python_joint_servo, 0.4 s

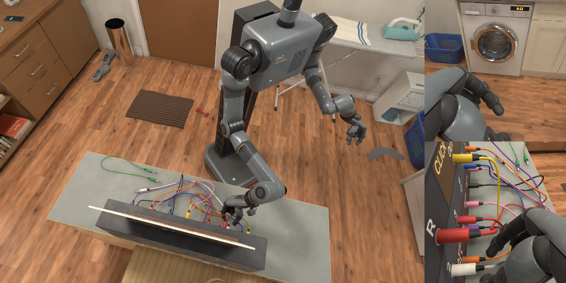R joints 10 7 9 89 -27 -107 158, 473 -469 122, 41 -36 -84, -89 -36 -28, 11, tips 17 27 124, 25 66 125, 6 44 75, -13 40 67. L joints -13 25 -26 125 -19 -80 115, 482 239 166, 48 -30 -83, -35 -93 14, 12, tips 17 -27 123, 25 -66 125, 6 -44 75, -13 -40 67. Torso joints 797. Base. Camera 594 -684 1076, -43 31 -85, 52 85 5
right.servo_j([0.182, 0.124, 0.149, 1.556, -0.475, -1.875, 2.754])
right.gripper.move(0.011)
right.move_thumb(0.017, 0.027, 0.124)
right.move_index(0.025, 0.066, 0.125)
right.move_middle(0.006, 0.044, 0.075)
right.move_ring(-0.013, 0.040, 0.067)
left.servo_j([-0.220, 0.436, -0.461, 2.190, -0.337, -1.404, 2.000])
left.gripper.move(0.012)
left.move_thumb(0.017, -0.027, 0.123)
left.move_index(0.025, -0.066, 0.125)
left.move_middle(0.006, -0.044, 0.075)
left.move_ring(-0.013, -0.040, 0.067)
torso.move(0.797)
base.move(0.000, 0.000, 0.000)

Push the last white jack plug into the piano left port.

right.servo_j([0.146, 0.096, 0.136, 1.670, -0.508, -1.947, 2.722])
right.move_middle(0.006, 0.043, 0.075)
right.move_ring(-0.013, 0.040, 0.066)
left.servo_j([-0.218, 0.436, -0.461, 2.189, -0.337, -1.404, 2.000])
left.move_thumb(0.017, -0.026, 0.123)
left.move_middle(0.006, -0.044, 0.074)
base.move(0.000, 0.000, 0.001)
